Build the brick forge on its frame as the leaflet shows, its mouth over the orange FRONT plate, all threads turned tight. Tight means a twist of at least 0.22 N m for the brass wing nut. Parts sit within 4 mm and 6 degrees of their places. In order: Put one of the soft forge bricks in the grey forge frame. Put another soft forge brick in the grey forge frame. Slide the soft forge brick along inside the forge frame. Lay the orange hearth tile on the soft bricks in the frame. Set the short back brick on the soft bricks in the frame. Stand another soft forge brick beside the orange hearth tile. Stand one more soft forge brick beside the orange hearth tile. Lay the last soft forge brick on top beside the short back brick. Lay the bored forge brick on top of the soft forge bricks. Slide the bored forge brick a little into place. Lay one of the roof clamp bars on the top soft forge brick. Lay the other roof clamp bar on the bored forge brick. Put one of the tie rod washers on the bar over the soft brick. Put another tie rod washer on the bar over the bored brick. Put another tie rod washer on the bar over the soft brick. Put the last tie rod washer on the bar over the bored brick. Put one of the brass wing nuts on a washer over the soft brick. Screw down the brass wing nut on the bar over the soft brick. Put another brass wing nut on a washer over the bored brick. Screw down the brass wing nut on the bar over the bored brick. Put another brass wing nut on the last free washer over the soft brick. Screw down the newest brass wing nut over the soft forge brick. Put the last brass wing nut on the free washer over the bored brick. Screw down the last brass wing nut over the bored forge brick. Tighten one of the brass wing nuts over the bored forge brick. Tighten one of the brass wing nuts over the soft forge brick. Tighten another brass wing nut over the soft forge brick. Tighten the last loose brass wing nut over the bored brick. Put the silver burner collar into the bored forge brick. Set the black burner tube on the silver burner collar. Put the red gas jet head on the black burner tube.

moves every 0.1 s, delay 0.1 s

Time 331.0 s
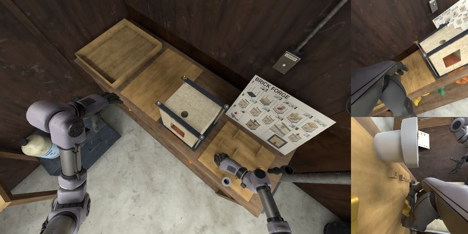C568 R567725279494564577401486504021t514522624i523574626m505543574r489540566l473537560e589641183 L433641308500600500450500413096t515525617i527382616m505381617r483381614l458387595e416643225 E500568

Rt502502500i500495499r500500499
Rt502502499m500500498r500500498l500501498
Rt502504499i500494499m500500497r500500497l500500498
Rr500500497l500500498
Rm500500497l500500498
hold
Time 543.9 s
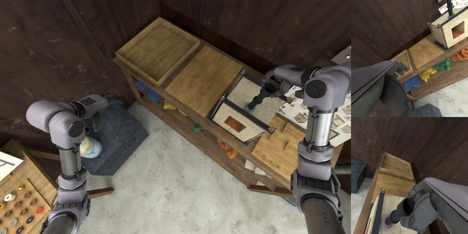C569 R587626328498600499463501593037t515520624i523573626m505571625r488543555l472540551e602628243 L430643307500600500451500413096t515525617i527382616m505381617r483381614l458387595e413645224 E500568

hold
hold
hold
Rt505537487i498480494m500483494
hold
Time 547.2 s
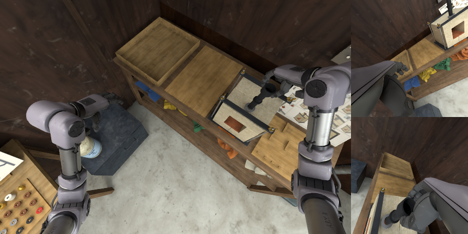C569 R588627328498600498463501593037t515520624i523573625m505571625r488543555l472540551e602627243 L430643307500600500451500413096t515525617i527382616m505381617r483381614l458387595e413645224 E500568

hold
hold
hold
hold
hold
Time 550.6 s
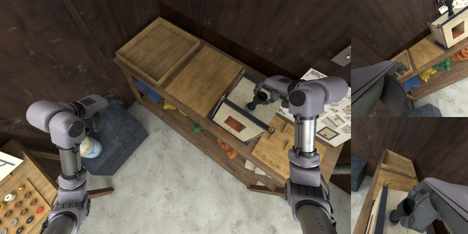C569 R588642328498600498463501593037t515520624i523573625m505571625r488543555l472540551e599633237 L430643307500600500451500413096t515525617i527382616m505381617r483381614l458387595e413645224 E500568

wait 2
R500499500
hold
R500500500t502519496i499490498m500492498
R500501500t500499500i500499500m500499500
Ri500501500m500501500
R500500500
Rt500501500i500501500m500501500
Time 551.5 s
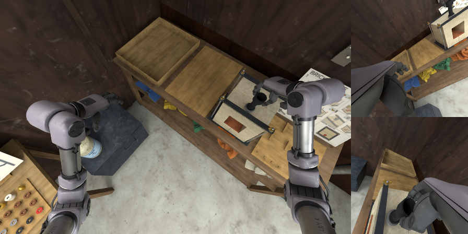C569 R588643328498600499463500593040t515517624i523574626m505572626r488543555l472540551e598634236 L430643307500600500451500413096t515525617i527382616m505381617r483381614l458387595e413645224 E500568

R500499500t500500499i500501500m500501500
R504493499t500496500i500505500m500505500r500500501
R512482499t500493500i501508500m500509500r500498505l500499504
R526484498501501499500t500500501i499494500m500496500r500497511l501497509
R540498497t500508500i500495500m500495499r500498509
R543517495501501499500t501524496i499488498m500487497r500500503l500499503
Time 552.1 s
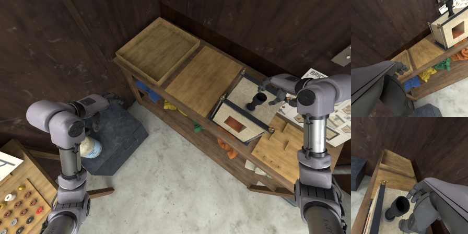C569 R594638328498600499464500593051t515513624i523580626m505579626r489540561l473539555e606629235 L430643307500600500451500413096t515525617i527382616m505381617r483381614l458387595e413645224 E500568

R537533496t501525495i499490498m500489497r500501498l500500498
R523539498501500499500t502520495i499489498m500489497r500500497
R510535499t499491503i500501501m500503502r500500502l500500502
R502523500t499486504
R500510500r500500503
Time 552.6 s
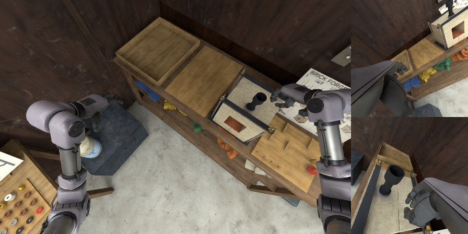C569 R610653326500600500464500593010t516538621i522564624m505563623r489540563l473537557e614625226 L430643307500600500451500413096t515525617i527382616m505381617r483381614l458387595e413645224 E500568

hold
hold
hold
B499497497
B495487487
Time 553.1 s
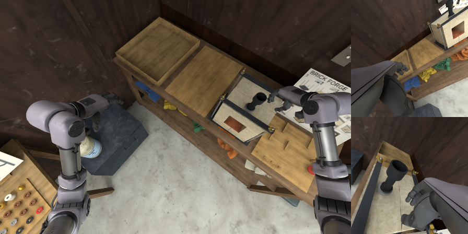C569 R610656326500600500465500594030t515525624i523570625m505570625r489540566l473538560e613626225 L430643307500600500450500413096t515525617i527382616m505381617r483381614l458387595e413645224 E500568

B490474474
B485462462
B481453453
B479447447
B478445444
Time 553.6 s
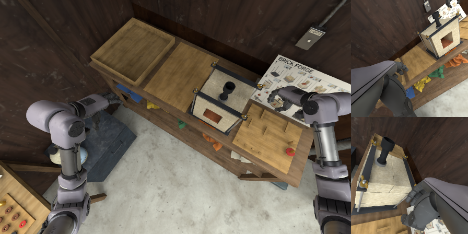C569 R618658328500600500466500594030t515525624i523570625m505570625r489540566l473538560e616628231 L438645313500600500449500414096t515525617i527382616m505381617r483381614l458387595e416647229 E500568

B478446445
B480451451
B484461461
B490473472
B495486485
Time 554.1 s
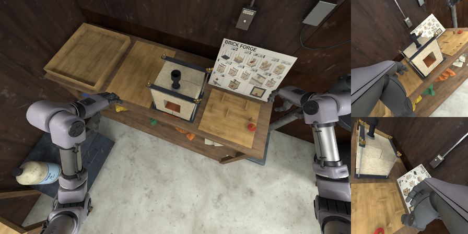C569 R615656323500600501467500594030t515525624i523570625m505570625r489540566l473538560e614626223 L434644307500600500449500414096t515525617i527382616m505381617r483381614l458387595e414646225 E500568

hold
hold
hold
hold
hold
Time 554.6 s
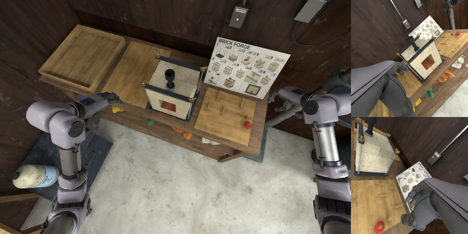C570 R614662322500600500465500594030t515525624i523570625m505570625r489540566l473538560e617632221 L434649304500600500450500413096t515525617i527382616m505381617r483381614l458387595e417651221 E500568

hold
R500513500
R501528499
R500539498
R501544499500501500500
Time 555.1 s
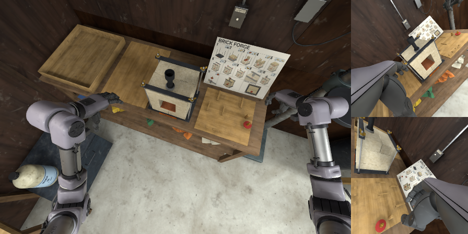C570 R614670322500600500465500594030t515525624i523570625m505570625r489540566l473538560e615634221 L434649304500600500450500413096t515525617i527382616m505381617r483381614l458387595e417651221 E500568

R501548500
R500549499
R500548499
R500548499
R500547500
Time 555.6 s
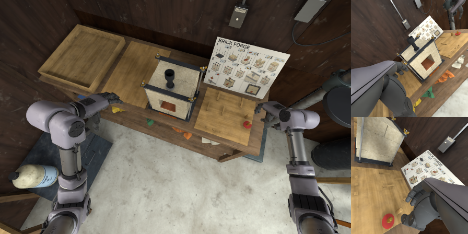C570 R615696322499600500466500594030t515525624i523570625m505570625r489540566l473538560e605642221 L434649304500600500450500413096t515525617i527382616m505381617r483381614l458387595e417651221 E500568

R500545501
R500536500
R500525500
R501514500
R500507501
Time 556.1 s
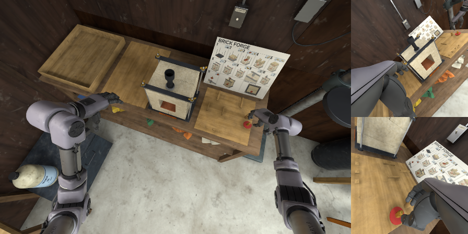C570 R615716321500600500466500594030t515525624i523570625m505570625r489540566l473538560e597645227 L434649304500600500450500413096t515525617i527382616m505381617r483381614l458387595e417651221 E500568

hold
hold
R500500499
hold
hold
hold
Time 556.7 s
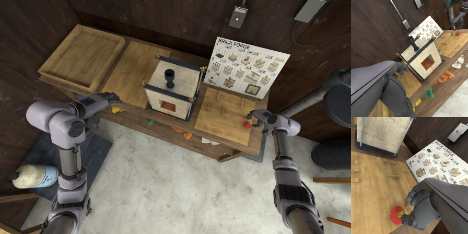C570 R615717322500600500466500594030t515525624i523570625m505570625r489540566l473538560e596645228 L434649304500600500450500413096t515525617i527382616m505381617r483381614l458387595e417651221 E500568

R500512500
R500525500
R499526500
R499520501
R500513500
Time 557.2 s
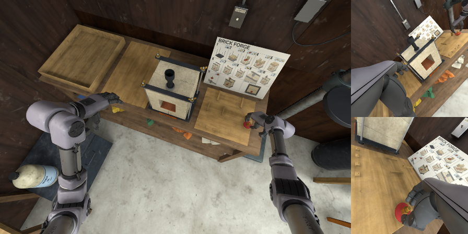C570 R615726321500600500466500594030t515525624i523570625m505570625r489540566l473538560e594644233 L434649304500600500450500413096t515525617i527382616m505381617r483381614l458387595e417651221 E500568

hold
hold
Rt500502500i500498500m500498500
Rt500506500i500495500m500495500
Rm500495500
Rt500505500i500495500m500495500
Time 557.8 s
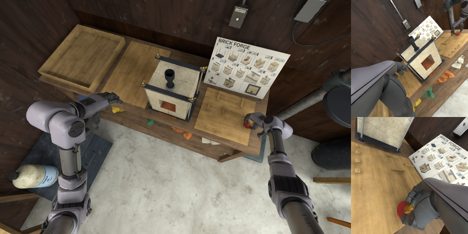C570 R615728322500600500466500594026t515526624i522568625m505568625r489540566l473538560e593644235 L434649304500600500450500413096t515525617i527382616m505381617r483381614l458387595e417651221 E500568

Rt500504500i500495500m500495500
Rt500504500i500495500m500495500
Rt500504500i500495500m500495500
Rt500504500i500495500m500494500
Rt500501499i500499499m500499499
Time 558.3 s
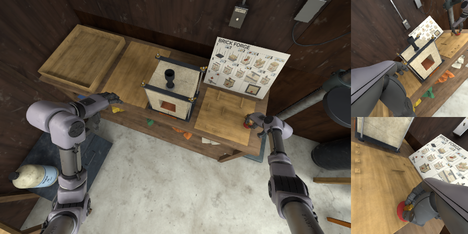C570 R615728322500600500466500594012t515533625i522560626m505560626r489540566l473538560e593644235 L434649304500600500450500413096t515525617i527382616m505381617r483381614l458387595e417651221 E500568

Rt500506498i500498499m500498498r500500499l500500499
Rt501511496i500496498m500496497r500500497l500500497
Rt501512496i500495498
Rt501511497i500494498m500495498r500500497
Rt501510497r500500497l500500498
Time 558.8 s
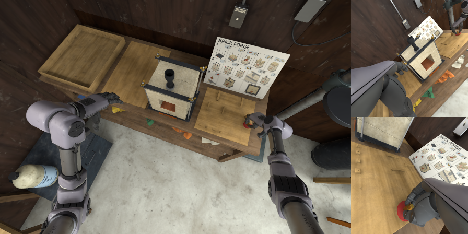C570 R615728321500600500466500594010t515535624i522560625m505560625r489540563l473538557e593644235 L434649304500600500450500413096t515525617i527382616m505381617r483381614l458387595e417651221 E500568

Rl500500498
Rr500500497l500500498
Rr500501497l500500498
hold
Rr500501497l500501498
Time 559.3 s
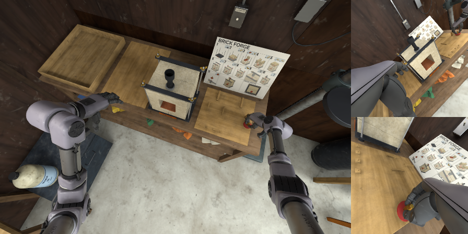C570 R615728321500600500466500594010t515535624i522560625m505559625r488541559l473538554e593644235 L434649304500600500450500413096t515525617i527382616m505381617r483381614l458387595e417651221 E500568

hold
R499499501
Rr500501499l500501498
R500500501
hold
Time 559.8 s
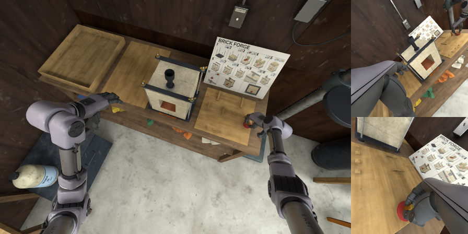C570 R614728322500600500466500594010t515535624i522560625m505560625r488542556l472539552e592644235 L434649304500600500450500413096t515525617i527382616m505381617r483381614l458387595e417651221 E500568

hold
R500485500
R499469500
R500457500
R498451500
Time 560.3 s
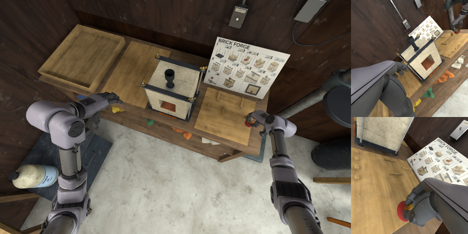C570 R614719322500600500466500594010t515535624i522560625m505559625r488542556l472539551e594645231 L434649304500600500450500413096t515525617i527382616m505381617r483381614l458387595e417651221 E500568

R497448500
R496449500
R495449501
R494449502
R493450502
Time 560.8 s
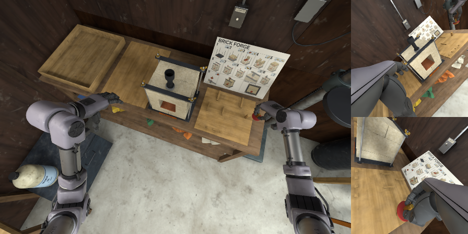C570 R612691322500600501466500594010t515535624i522560625m505559625r488542556l472539551e603643221 L434649304500600500450500413096t515525617i527382616m505381617r483381614l458387595e417651221 E500568

R492450502
R491449502
R490449502
R489448502
R489448502
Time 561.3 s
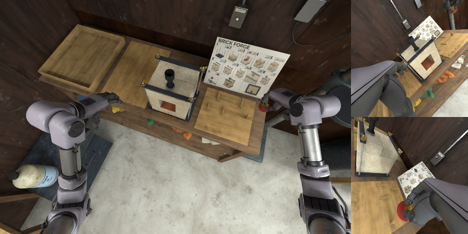C570 R607663323500600501466500594010t515535624i522560625m505559625r488542556l472539551e610638222 L434649304500600500450500413096t515525617i527382616m505381617r483381614l458387595e417651221 E500568

R489449502
R489450502
R489450502
R490452502
R492461501
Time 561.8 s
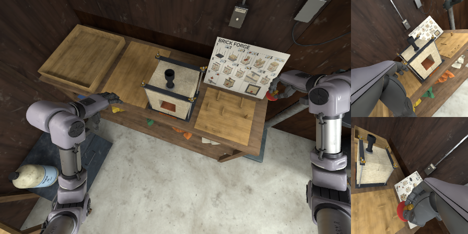C570 R601635324500600501466499594010t515535624i522560625m505559625r488542556l472539551e614631231 L434649304500600500450500413096t515525617i527382616m505381617r483381614l458387595e417651221 E500568

R494471501
R497485501
hold
hold
hold
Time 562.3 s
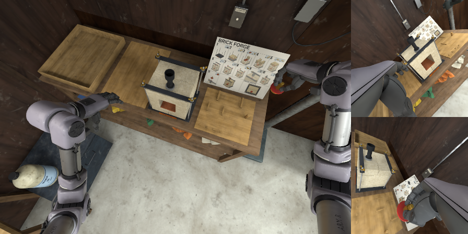C570 R598625324500600500466500594010t515535624i522560625m505559625r488542556l472539551e613628238 L434649304500600500450500413096t515525617i527382616m505381617r483381614l458387595e417651221 E500568

hold
B501504504
B504513513
B509526526
B513540539
B515550549
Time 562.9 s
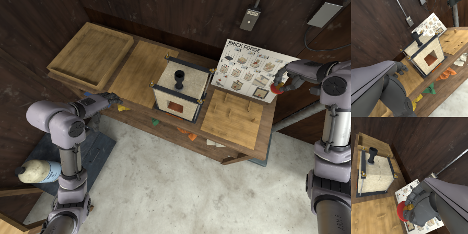C569 R594621326500600500467500594010t515535624i522560625m505559625r488542556l472539551e607623240 L430645307500600500449500414096t515525617i527382616m505381617r483381614l458387595e412646225 E500568

B516556556
B516557557
B516556556
B515549549
B513541542
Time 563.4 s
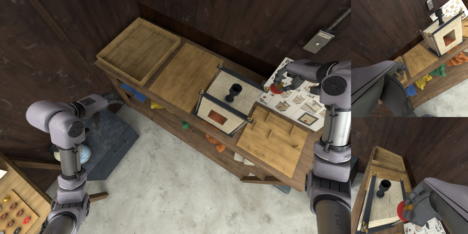C569 R591620332500600500464500593010t515535624i522560625m505559625r488542556l472539551e610622244 L427643309500600500452500412096t515525617i527382616m505381617r483381614l458387595e415645226 E500568

B509530530
B505517517
R501499499
hold
hold
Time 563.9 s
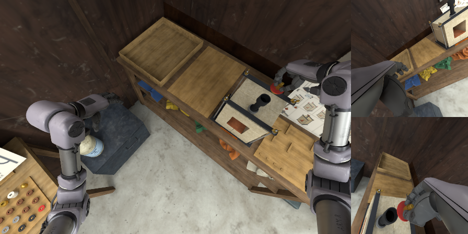C569 R599618325500600500467500595010t515535624i522560625m505559625r488542556l472539551e612620240 L434641308500600500449500414096t515525617i527382616m505381617r483381614l458387595e416643225 E500568

hold
hold
hold
R498510500
R496520501500499500500
R496521500
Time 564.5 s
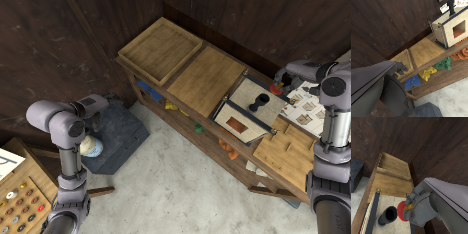C569 R594621328500600500465500594010t515535624i522560625m505559625r488542556l472539551e608623242 L430643307500600500451500413096t515525617i527382616m505381617r483381614l458387595e413645224 E500568

R499515500
R500510500
R500505500
hold
hold
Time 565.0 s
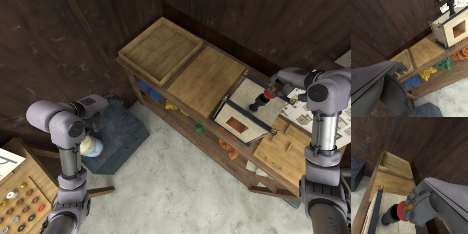C569 R592629328500600500465500594010t515535624i522560625m505559625r488542556l472539551e606626239 L430643307500600500451500413096t515525617i527382616m505381617r483381614l458387595e413645224 E500568

hold
hold
hold
R501500499
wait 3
R496503497t502510497r500501500l500501500
